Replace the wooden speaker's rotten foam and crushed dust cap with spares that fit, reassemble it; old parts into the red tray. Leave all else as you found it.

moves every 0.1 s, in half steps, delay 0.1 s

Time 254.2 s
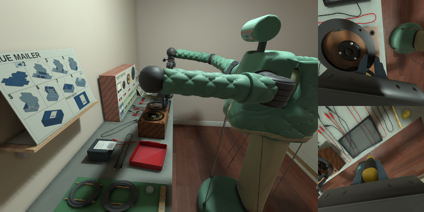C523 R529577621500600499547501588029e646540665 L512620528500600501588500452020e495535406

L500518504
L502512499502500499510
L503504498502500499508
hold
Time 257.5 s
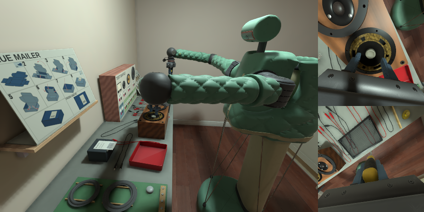C523 R529577621500600499547501588029e646541666 L491620499500600500560500420059e499535376

L502510499
L502516499
L501520497
L501518497
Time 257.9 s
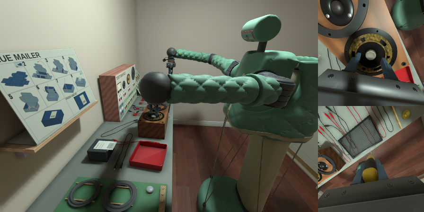C523 R529577621500600499547501588029e646541666 L491623499500600500560500420059e499536377

L501512497500500500511
L503506498
hold
hold
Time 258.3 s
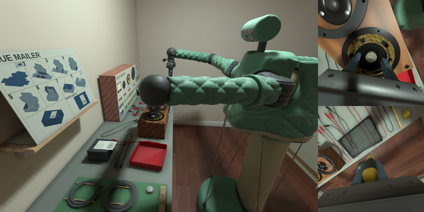C523 R529577621500600499547501588029e646541666 L491626499500600500560500420067e499538377

hold
hold
L501496497
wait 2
L503488498
L501478495
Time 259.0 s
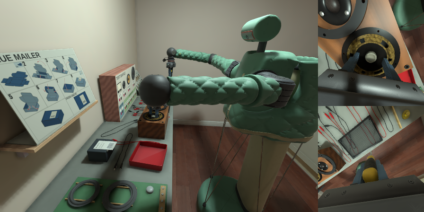C523 R529577621500600499547501588029e646541666 L491626499500600500560500420068e499537377

L500466481
L500458461
L499470431
L497488404e527496424
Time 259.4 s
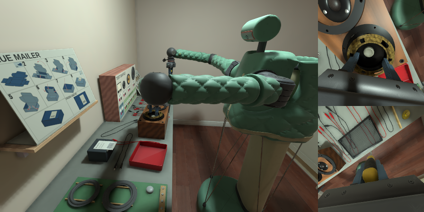C523 R529577621500600499547501588029e646541665 L490619493500600500560500420068e502534367

L494498392e533498415
L496498391
L495498389
L495498394
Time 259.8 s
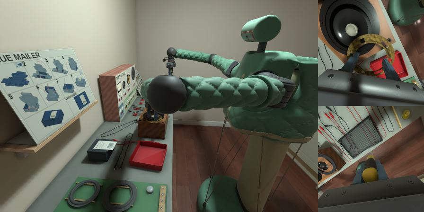C523 R529577620500600499547501588029e646541665 L489619473500600500560500420068e509533351

L496498391e549504418
L496498391e552502423
L497504393e555512423
L497516397e555518428
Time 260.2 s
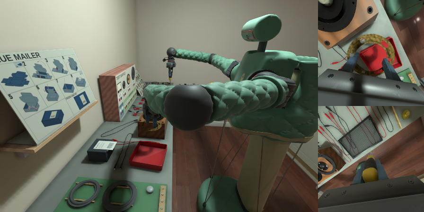C523 R529577621500600499547501588029e646541666 L488619446500600500560500420068e525535326

L495540410e543524447
L497568428e530534461
L499580459e505538492
L499582479e491536508
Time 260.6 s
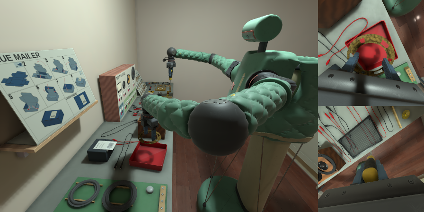C523 R529577620500600499547501588029e646541666 L487630429500600500560500420068e533541316

L501562495
L502536499
L503514498
L502502496
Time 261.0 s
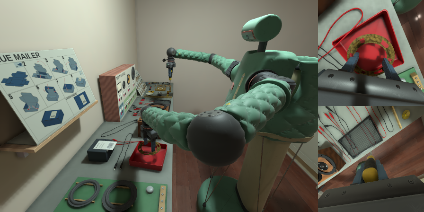C523 R529577621500600499547501588029e646541666 L487642428501600500560500420068e532545317

hold
hold
hold
hold
L502498499
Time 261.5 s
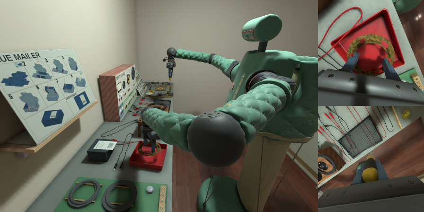C523 R529577621500600499547501588029e646540666 L487642428500600500560500420068e532545317

L500498500
hold
L502498499
hold
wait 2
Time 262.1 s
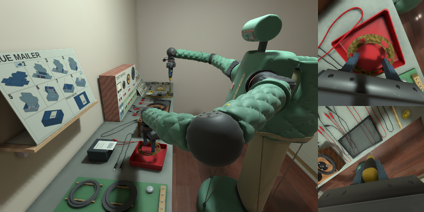C523 R529577621500600499547501588029e646540666 L486642428500600500560500420068e531545317

L503506498
L503516498
L501532497
L501546497
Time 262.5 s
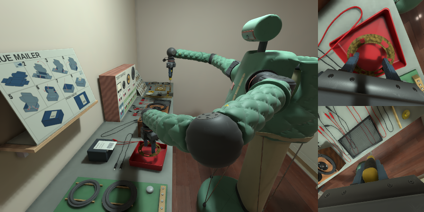C523 R529577621500600499547501588029e646540666 L487645428500600500560500420068e531546317

L501548497
L501538497
L502528499e488510512
L503518498
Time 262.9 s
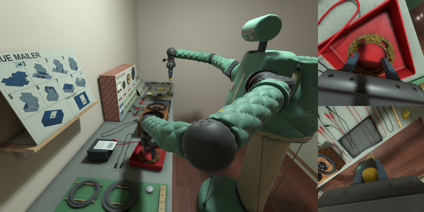C523 R529577621500600499547501588029e646540666 L486655428501600500560500420068e530551319

hold
L501500497
L501498497501500502490
hold
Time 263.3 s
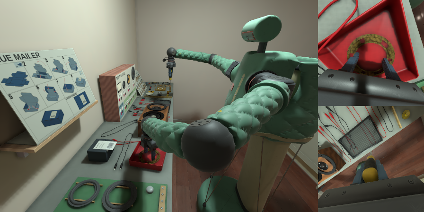C523 R529577621500600499547501588029e646541666 L486657428500600500560500420068e529552319

L502498499
hold
hold
hold
L502486499
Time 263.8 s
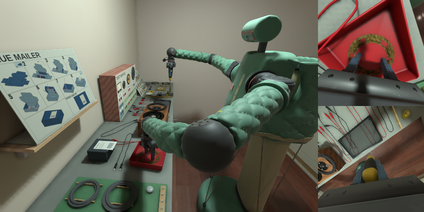C523 R529577621500600499547501588029e646541666 L486657428500600500560500420058e529552319

L502468496
L502444496
L503420501500500500485
Re486494499 L503408517e492460510
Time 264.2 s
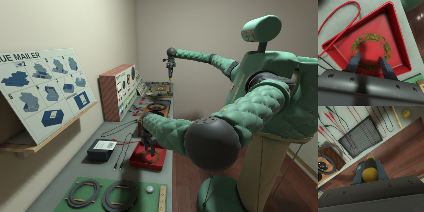C523 R529577621500600499547501588029e646541666 L487646428500600500560500420058e531548317

L503406536
L504416558
L505434576
L505440587e443472576
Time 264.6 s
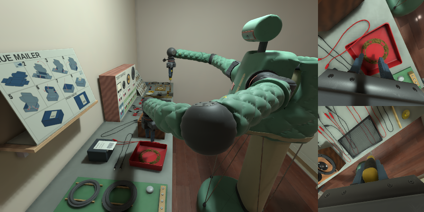C523 R529577621500600499547501588029e646541666 L487630438500600500560500420043e528541321

L507448591e443472580
L508460593e443482587
L508470600e443488592
L508484600
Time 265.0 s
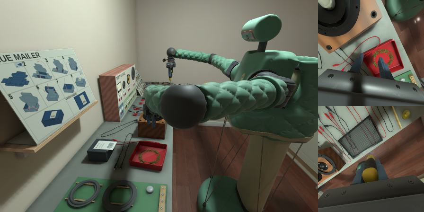C523 R529577621500600499547501588029e646541666 L488619462500600500560500420043e514534342

L508496600
L507500603
L507506603e454508606
L508508595e461508602
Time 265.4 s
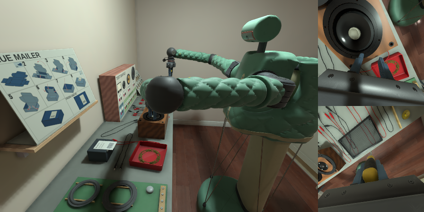C523 R529577621500600499547501588029e646541666 L490620482500600500560500420043e506535357

L507508582e469510593
L506508557e479514566
L506504534
L503500512
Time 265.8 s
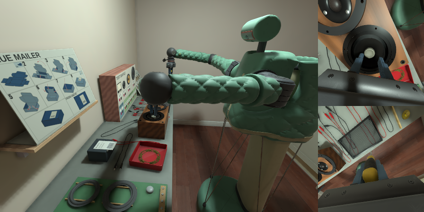C523 R529577621500600499547501588029e646541666 L491622499500600500560500420043e499535376

hold
L501496497
hold
L502498499
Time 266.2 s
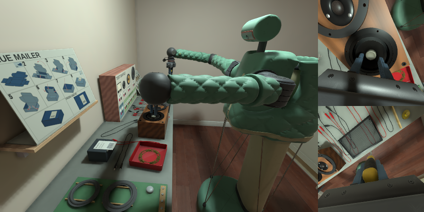C523 R529577620500600499547501588029e646541666 L491622499500600500560500420043e499536377

L502504499
L501510497
L502516496
L502518496
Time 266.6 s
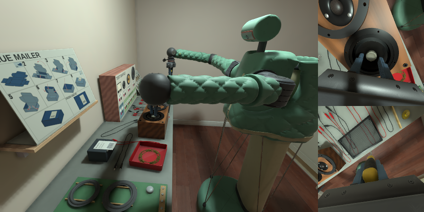C523 R529577621500600499547501588029e646541666 L491625500500600500560500420043e499537377

L502516496
L501512497
L502506499
hold
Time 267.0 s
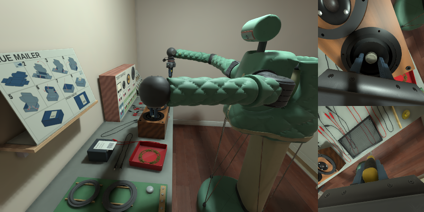C523 R529577621500600499547501588029e646541666 L490628499500600500560500420042e499539377

hold
L502498499500500500497
hold
hold
L502498496500500500497
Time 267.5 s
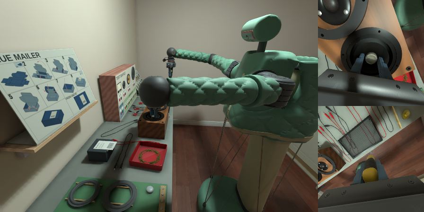C523 R529577621500600499547501588029e646541666 L490628499500600500560500420040e499539377

hold
L501496497500500500497
L502496499
L502496499500500500497
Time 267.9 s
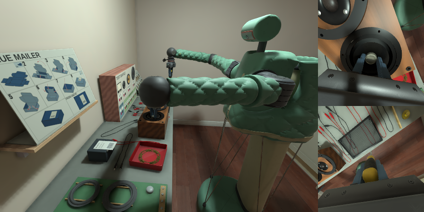C523 R529577621500600499547501588029e646541666 L491628499500600500560500420034e499539377

hold
hold
L502492499
L502482499
L501466495
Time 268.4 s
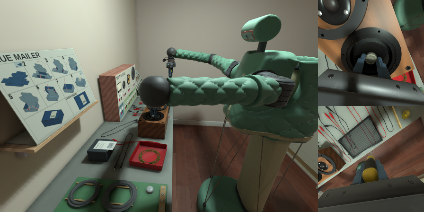C523 R529577621500600499547501588029e646541666 L491627499500600500560500420033e499539377

L502448487
L501452462
L497472428e519486442
L496490400e528496421
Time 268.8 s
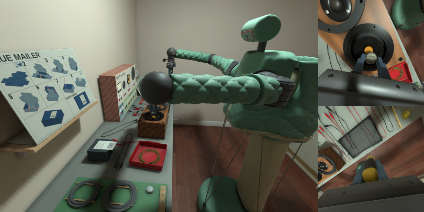C523 R529577621500600499547501588029e646541666 L490618491500600500560500420033e502533368

L497496393e533504411
L495496394e537504413
L495498398e538506419
L496498395e543508416
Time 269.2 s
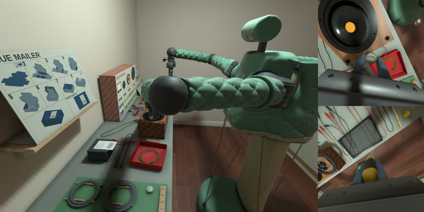C523 R529577620500600499547501588029e646541666 L489618468500600500560500420033e511533346

L496498395e547506419
L494500392e551510421
L496502395e553512424
L496514400e551516433
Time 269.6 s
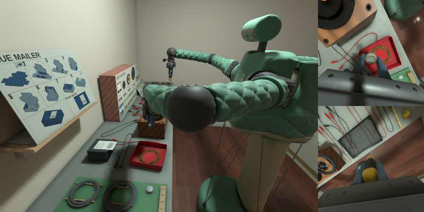C523 R529577621500600499547501588029e646541666 L488618448500600500560500420033e520534331

L497534404e547524442
L497558425e532530460
L499582452e511538484
L499594475e493542504
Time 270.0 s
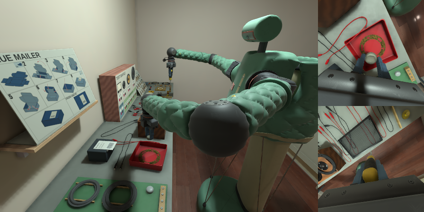C523 R529577620500600499547501588029e646541666 L487628430500600500560500420033e532539317

L499598491e483546515
L501590497e480542517
L503574498e482534520
L502552496
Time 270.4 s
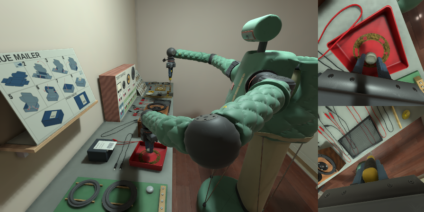C523 R529577621500600499547501588029e646541666 L486649428500600500560499420033e531548318

L501530497
L502518499
hold
hold
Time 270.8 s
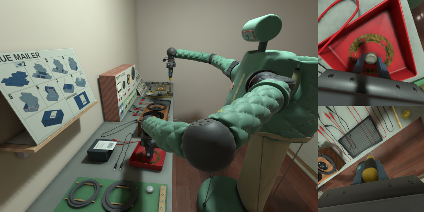C523 R529577621500600499547501588029e646541666 L486656428500600500560500420033e529552319

hold
L502498499500500500511
hold
hold
hold
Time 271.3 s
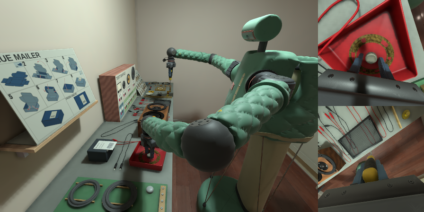C523 R529577621500600499547501588029e646541666 L486656428500600500560500420044e529552320

L502490496
L502476496
L502454499
L502428499
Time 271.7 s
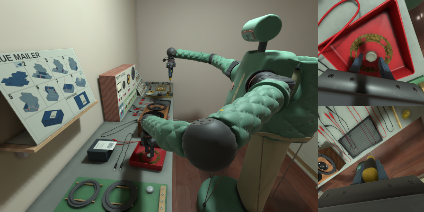C523 R529577621500600499547501588029e646541666 L486651428500600500560500420044e530550318

Re486498499 L504420475501500502497e522466478
L505440434e547472454
L507464405
L507486391
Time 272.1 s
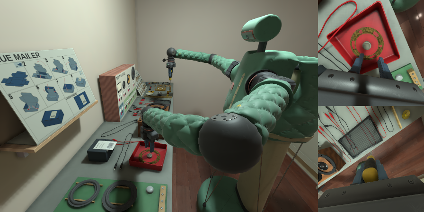C523 R529577621500600499547501588029e646541666 L487638419499600500560501420041e537544312

L510498387
L508500388
L508500388e575504453
Re487494498 L509504390e574504456
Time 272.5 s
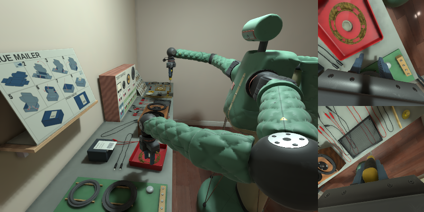C523 R529577620500600499547501588029e646541666 L489638392500600500560500420041e560546294

L507514398e566510463
L507534410
L505542434
L504534463
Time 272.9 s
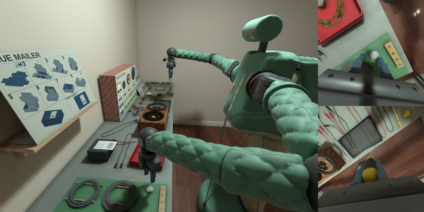C523 R529577620500600499547501588029e646540666 L490645372500600500560500420041e574549287

L501520486
L501508495
hold
hold
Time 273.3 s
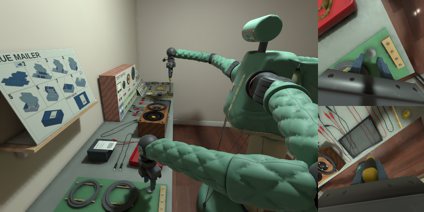C523 R529577620500600499547501588029e646540665 L490648370500600500560500420041e575549286

hold
L503506501
L501516502
L501522502
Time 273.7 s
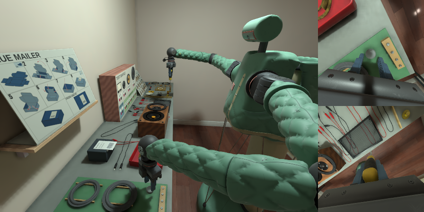C523 R529577620500600499547501588029e646540665 L490649371500600500560500420041e575549286

L503524501
L503522501
L503518501
L502508499
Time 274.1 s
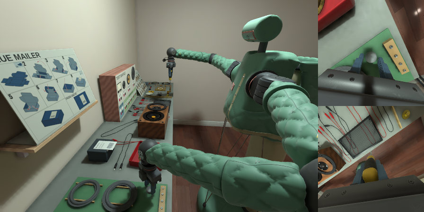C523 R529577620500600499547501588029e646540665 L490655371500600500560500420041e572551288

hold
hold
L502496499500500500497
L502496499500500500496
L502498499
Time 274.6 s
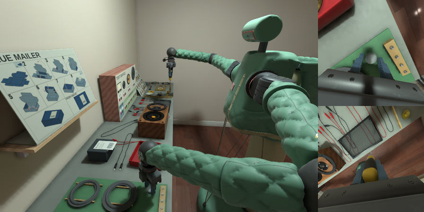C523 R529577620500600499547501588029e646540665 L490655371500600500560500420041e572551288

L502498499500500500497
hold
L502498499500500500497
hold
hold
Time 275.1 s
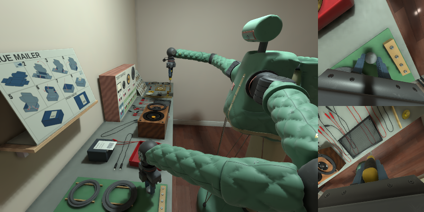C523 R529577620500600499547501588029e646540665 L490655371500600500560500420033e572551288

L502490499
L502478499
L503456501500500500496e499486498
L502428503500500500509
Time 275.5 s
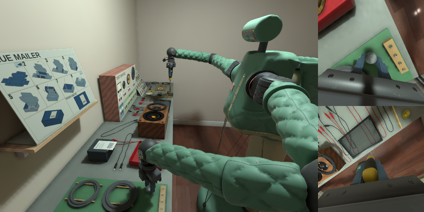C523 R529577620500600499547501588029e646540665 L490652371500600500560500420033e573551287

L503420524
L502432559
L501448588
L500460602e417478544
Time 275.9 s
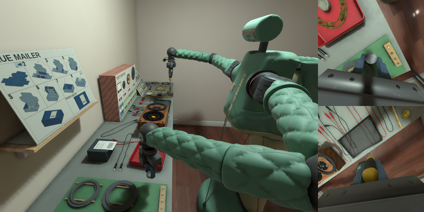C523 R529577620500600499547501588029e646540666 L490637380500600500560500420033e572547288

L502468606
L502468606
L504468605
L504466605e414478563
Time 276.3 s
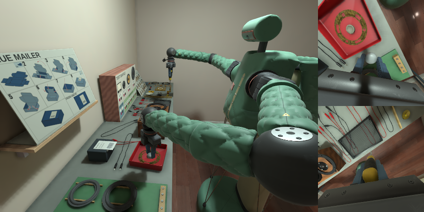C523 R529577621500600499547501588029e646540665 L490629406500600499560499420034e551543300

L503468603e415476569
L502470601e420480568
L501470604e419486576
L502470606e421482582
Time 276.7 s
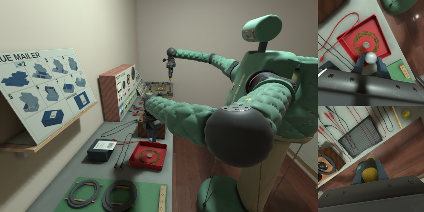C523 R529577621500600499547501588029e646540665 L490623426500600499560500420034e539539310

L502478606e422488588
L501480604e428490587
L504486605e428492598
L504496605e434498597
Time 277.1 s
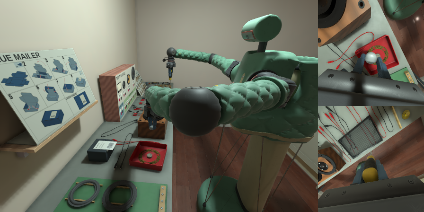C523 R529577621500600499547501588029e646540665 L490619453500600499560499420034e519534334

L502500606e437502602
L502502606e441508605
L502500606e447506606
L502502606e452508607
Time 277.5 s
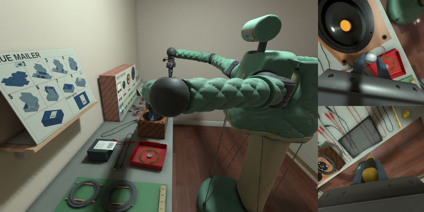C523 R529577621500600499547501588029e646540666 L490619474500600499560499420034e509534350

L502500601e459510603
L501502592e466512599
L502510571e475516575
L503518536e485518546
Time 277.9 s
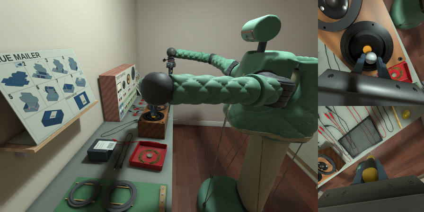C523 R529577621500600499547501588029e646540665 L491621498500600499560499420034e499535375

L502516508
L501506497
hold
hold
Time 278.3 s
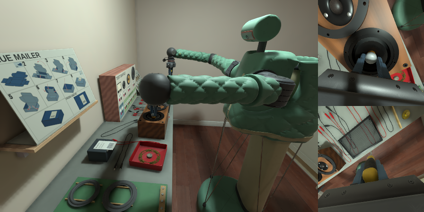C523 R529577620500600499547501588029e646540665 L490624499500600500560500420034e499536377

hold
L503500498
L502504496
L502508496
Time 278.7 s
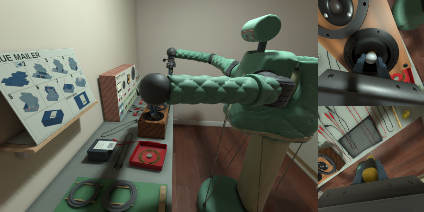C523 R529577621500600499547501588029e646540665 L491624500500600500560500420034e499537377

L502510496
L503510498
L502508499
L502508499
